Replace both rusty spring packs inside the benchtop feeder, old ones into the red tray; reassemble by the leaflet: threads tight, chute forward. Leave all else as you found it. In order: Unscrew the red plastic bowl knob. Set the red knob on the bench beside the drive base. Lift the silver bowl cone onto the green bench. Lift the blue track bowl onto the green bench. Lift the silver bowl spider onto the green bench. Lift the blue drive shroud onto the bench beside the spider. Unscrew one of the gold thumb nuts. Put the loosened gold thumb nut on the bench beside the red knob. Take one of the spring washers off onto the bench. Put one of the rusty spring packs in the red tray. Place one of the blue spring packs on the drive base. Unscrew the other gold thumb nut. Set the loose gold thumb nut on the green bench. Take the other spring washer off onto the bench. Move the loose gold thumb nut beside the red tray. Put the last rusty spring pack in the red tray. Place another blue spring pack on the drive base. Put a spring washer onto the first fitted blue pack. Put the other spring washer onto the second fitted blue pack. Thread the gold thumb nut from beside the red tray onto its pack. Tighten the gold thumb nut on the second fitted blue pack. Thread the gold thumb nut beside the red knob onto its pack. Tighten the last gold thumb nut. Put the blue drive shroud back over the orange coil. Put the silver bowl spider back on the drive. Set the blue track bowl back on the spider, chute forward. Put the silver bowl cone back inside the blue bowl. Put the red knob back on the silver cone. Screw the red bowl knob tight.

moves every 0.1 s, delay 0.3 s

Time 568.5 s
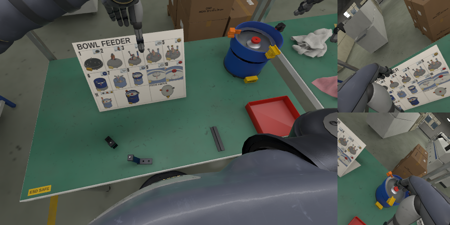C562 R592556344500600500465500594096t515488623i521606624m504606625r487607622l472604602e628520248 L476564346500600500535500406096t515512623i521394624m504394625r487393622l472396602e411536294 E479562

hold
R500503500 L500503500
R500510500e500509500 L500510500e500510500
R500518500e500518500 L500518500e500518500
R500523500e500522500 L500523500e500523500
R500523500e500521499 L500523500e499522500
R500520500e500520500 L500521500e500520500
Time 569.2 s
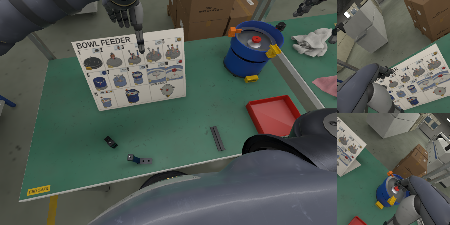C562 R593556344500600500465500594096t515488623i521606624m504606625r487607622l472604602e628521248 L476564346500600500535500406096t515512623i521394624m504394625r487393622l472396602e411537294 E479562

R499513499e500519501 L499513500e500516500
hold
R500500500
hold
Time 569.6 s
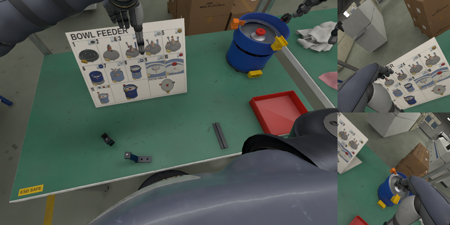C562 R592556344500600500465500594096t515488623i521606624m504606625r487607622l472604602e628521248 L476564346500600500535500406096t515512623i521394624m504394625r487393622l472396602e411536294 E479562

hold
hold
R500493500
R499485500
R497479499500499500500
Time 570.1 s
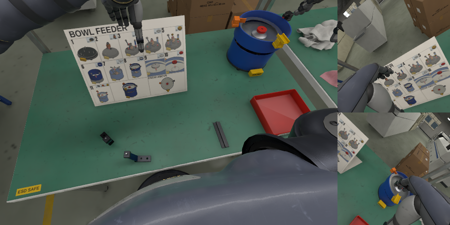C562 R593556344500600500465500594096t515488623i521606624m504606625r487607622l472604602e628521248 L476564346500600500535500406096t515512623i521394624m504394625r487393622l472396602e411536294 E479562

R492478500500496500500
R478487502500488500500
R464499503500479500500
R451508504500472500500
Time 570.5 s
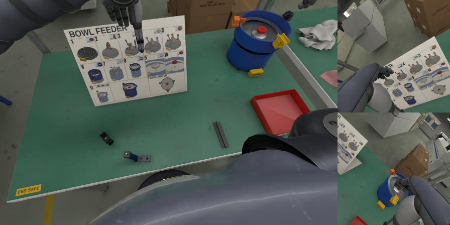C562 R592549344500600500464500593096t515488623i521606624m504606625r487607622l472604602e628520251 L476564346500600500535500406096t515512623i521394624m504394625r487393622l472396602e411536294 E479562

R444512505500469500500
R441516505500467500500
R441520504500467500500
R445526504500469501500
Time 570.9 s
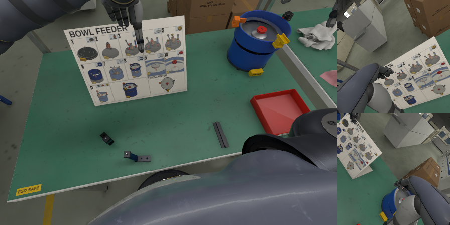C562 R575549346500600500435500576096t515488623i521606624m504606625r487607622l472604602e630527267 L476564346500600500535500406096t515512623i521394624m504394625r487393622l472396602e411536294 E479562

R452530503499473501500
R467529502500482500500
R482525500500490500500 L500500499
R493514499
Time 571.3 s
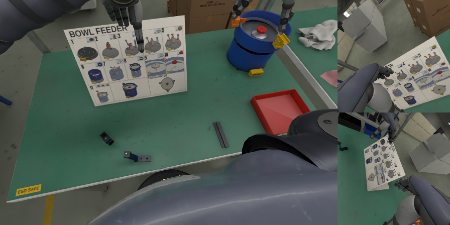C563 R551559348500600500408500538096t515488623i521606624m504606625r487607622l472604602e624542291 L476564346500600500535500406096t515512623i521394624m504394625r487393622l472396602e411536294 E479562

hold
hold
hold
hold
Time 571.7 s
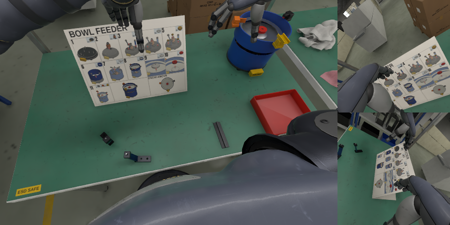C562 R544567348500600500403500525096t515488623i521606624m504606625r487607622l472604602e623545295 L476564346500600500535500406096t515512623i521394624m504394625r487393622l472396602e411536294 E479562

R500500500
B500500502
B500500507
B500500514
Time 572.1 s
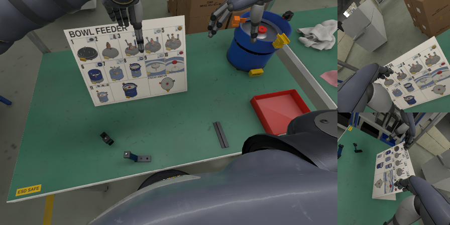C562 R544567348500600500403500526096t515488623i521606624m504606625r487607622l472604602e623545295 L476564346500600500535500406096t515512623i521394624m504394625r487393622l472396602e411536294 E479562

B500500522
B500500530
R498500500 B500500537
B500500544
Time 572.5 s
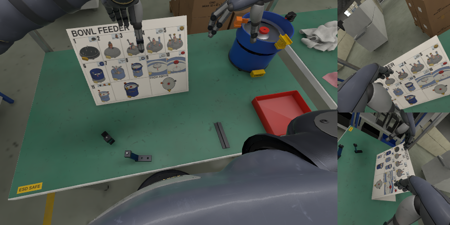C562 R544567348500600500403500526096t515488623i521606624m504606625r487607622l472604602e622545296 L476564346500600500535500406096t515512623i521394624m504394625r487393622l472396602e410536293 E479562

L499500499 B500500550
B500500556
L498500500 B500500561
B500500566
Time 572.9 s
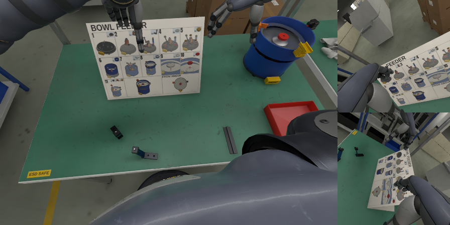C562 R543567348500600500403500526096t515488623i521606624m504606625r487607622l472604602e621545297 L476564346500600500535500406096t515512623i521394624m504394625r487393622l472396602e410536292 E479562

B500500570
R499499500 B500500575
B500500578
B500500581
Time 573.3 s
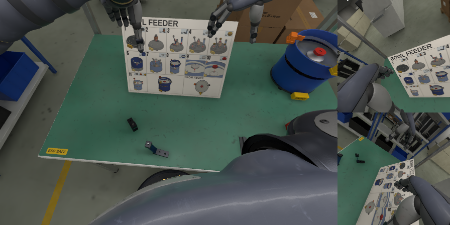C562 R543567348500600500403500526096t515488623i521606624m504606625r487607622l472604602e620545298 L475564346500600500535500406096t515512623i521394624m504394625r487393622l472396602e409536291 E479562

R499500499500499500500 L499499499 B500500582
B500500584
B500500585
L500500499 B500500585
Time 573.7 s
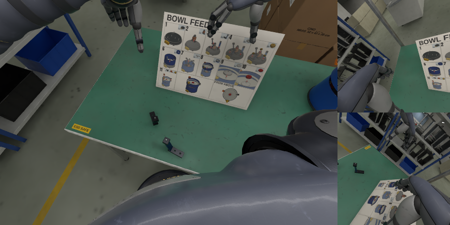C563 R543567348500600500403500526096t515488623i521606624m504606625r487607622l472604602e620545299 L475564346500600500535500406096t515512623i521394624m504394625r487393622l472396602e409536291 E479562

B500500584
B500500582
B500500580
B500500577
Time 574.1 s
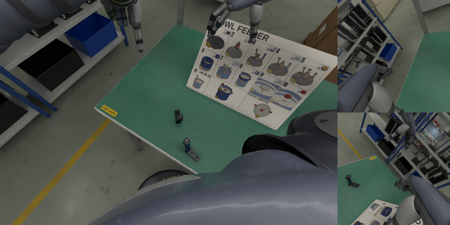C563 R543567348500600500403500525096t515488623i521606624m504606625r487607622l472604602e620545299 L475564345501600500535500406096t515512623i521394624m504394625r487393622l472396602e409536290 E479562

B500500574
B500500570
B500500565
B500500560
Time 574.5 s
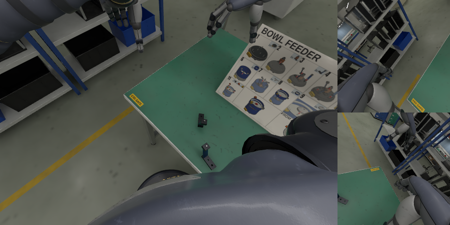C562 R543567348500600500403500525096t515488623i521606624m504606625r487607622l472604602e620545299 L475564345501600500535500406096t515512623i521394624m504394625r487393622l472396602e409536291 E479562

B500500554
L501500500 B500500548
B500500541
R501500499 B500500534
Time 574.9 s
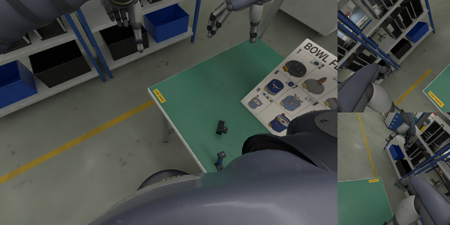C562 R543567348500600500403500525096t515488623i521606624m504606625r487607622l472604602e621545298 L475564345501600500535500406096t515512623i521394624m504394625r487393622l472396602e410536292 E479562

B500500527
B500500520
R501500500 L501499500 B500500512
R502500500500501500500 L502499500 B499500505
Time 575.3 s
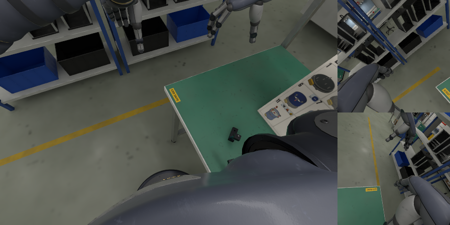C562 R543567348500600500403500525096t515488623i521606624m504606625r487607622l472604602e622545296 L476564346501600500535500406096t515512623i521394624m504394625r487393622l472396602e410536293 E479562

B495500501
L501500499 B486500500
B475500499
B465500499
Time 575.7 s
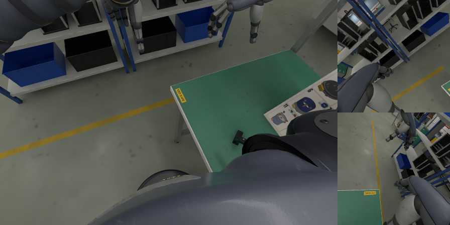C563 R544567348500600499403500526096t515488623i521606624m504606625r487607622l472604602e623545294 L476564346501600500535500406096t515512623i521394624m504394625r487393622l472396602e412536293 E479562

R501497495 B456500500
B448500500
B442500500
B437500500
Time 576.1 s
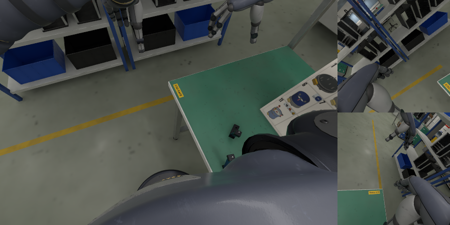C563 R544568348500600499403500526096t515488623i521606624m504606625r487607622l472604602e624545292 L476564345501600500535499406096t515512623i521394624m504394625r487393622l472396602e412536291 E479562

B434500500
B432500500
B432500500
B433500500
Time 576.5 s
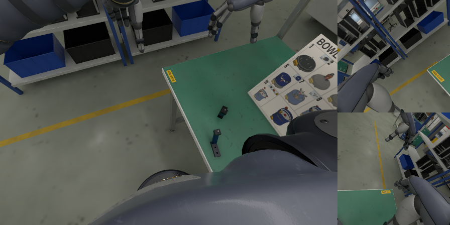C563 R544567348500600499403500526096t515488623i521606624m504606625r487607622l472604602e624545291 L476564345500600500535500406096t515512623i521394624m504394625r487393622l472396602e413536290 E479562

B437500500
B442500500
B449500500
B457500500
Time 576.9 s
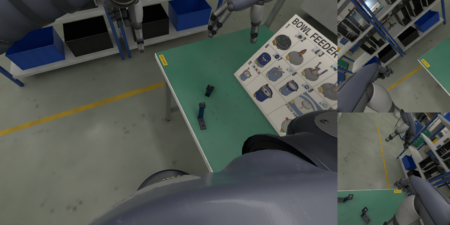C562 R544567348500600500403500526096t515488623i521606624m504606625r487607622l472604602e624545292 L476564346500600500535500406096t515512623i521394624m504394625r487393622l472396602e412536291 E479562

R499501502500500500500 B466500500
B475500500
B486500500
B495500499
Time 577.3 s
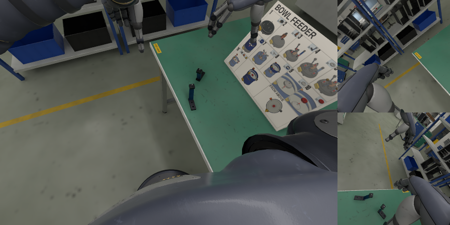C562 R544567348500600500403500526096t515488623i521606624m504606625r487607622l472604602e623545294 L476564346500600500535500406096t515512623i521394624m504394625r487393622l472396602e412536293 E479562

B500500495
B501500488
B500500481
B500500474
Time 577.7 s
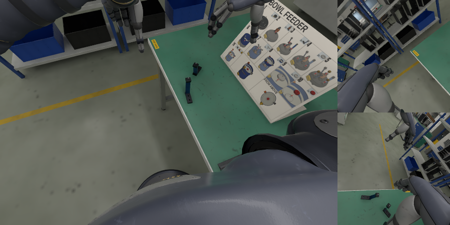C562 R544567348500600500403500526096t515488623i521606624m504606625r487607622l472604602e623545295 L476564346500600500535500406096t515512623i521394624m504394625r487393622l472396602e411536295 E479562

R502499498 L502499498 B500500467
B500500461
B500500456
R500500500 B500500450
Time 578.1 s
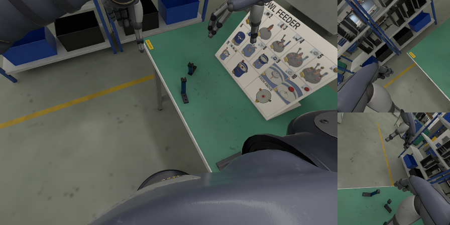C562 R544567348500600500403500526096t515488623i521606624m504606625r487607622l472604602e624545293 L476564346500600500535500406096t515512623i521394624m504394625r487393622l472396602e412536295 E479562

L501499500 B500500444
L502499499 B500500439
R501500499 B500500434
B500500430
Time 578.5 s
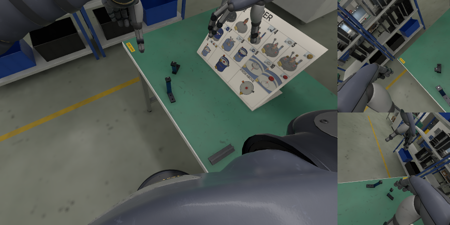C563 R544567348500600500403500526096t515488623i521606624m504606625r487607622l472604602e625545291 L476564346501600500535500406096t515512623i521394624m504394625r487393622l472396602e413536296 E479562

B500500426
B500500423
R501499499 B500500420
B500500418
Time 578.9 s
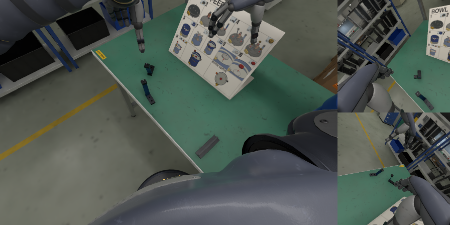C563 R544567348500600500403500526096t515488623i521606624m504606625r487607622l472604602e625544290 L476564346500600500535500406096t515512623i521394624m504394625r487393622l472396602e414536296 E479562

B500500417
B500500416
L500500500 B500500415
B500500414
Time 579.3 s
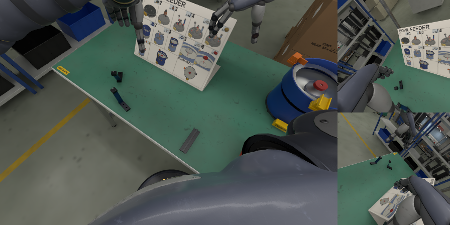C563 R544567348500600500403500526096t515488623i521606624m504606625r487607622l472604602e625544290 L476564346500600500535500406096t515512623i521394624m504394625r487393622l472396602e414536297 E479562

B500500415
B500500416
B500500418
B500500420
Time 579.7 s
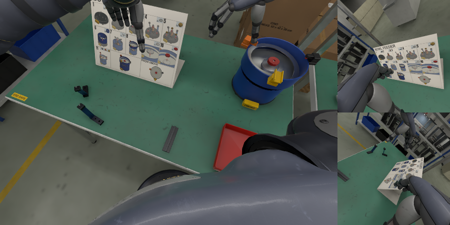C563 R544567348500600500403500526096t515488623i521606624m504606625r487607622l472604602e625544290 L476564346500600500535500406096t515512623i521394624m504394625r487393622l472396602e414536297 E479562

B500500423
B500500426
B500500430
B500500435
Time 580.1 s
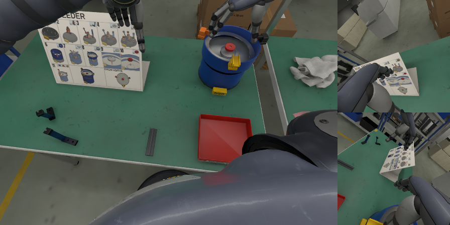C562 R544567348500600500403500526096t515488623i521606624m504606625r487607622l472604602e625544290 L476564346500600500535500406096t515512623i521394624m504394625r487393622l472396602e414536296 E479562

R499500500 B500500440
B500500445
B500500450
L499500499 B500500456
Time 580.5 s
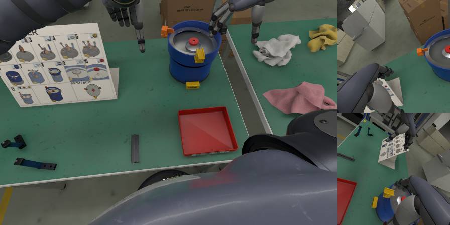C562 R544567348500600500403500526096t515488623i521606624m504606625r487607622l472604602e624544291 L476564346500600500535500406096t515512623i521394624m504394625r487393622l472396602e413536296 E479562

B500500462
B500500469
R498500500 L498499500 B500500475
B500500482
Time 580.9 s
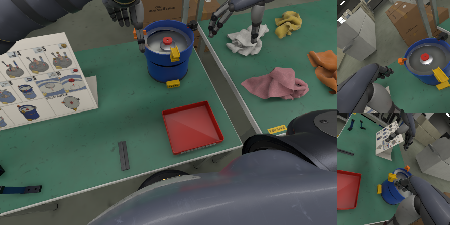C562 R544567348500600500403500526096t515488623i521606624m504606625r487607622l472604602e624544292 L476564346500600500535500406096t515512623i521394624m504394625r487393622l472396602e412536295 E479562

L498500500 B500500489
hold
hold
hold
